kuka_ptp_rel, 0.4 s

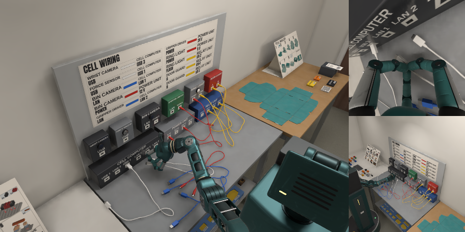R joints 119 55 52 64 -74 115, -85 -634 41, 32 -42 -85, -51 68 -53, 1, tips 0 -6 134, 9 5 137, -9 5 137. Torso joints 485. Base. Camera 435 14 976, -57 -55 -61, -70 71 1

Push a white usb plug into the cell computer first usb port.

PTP_REL {A1 0.09, A2 -3.44, A3 9.40, A4 -2.21, A5 1.32, A6 6.91}
GRIP(0.0)
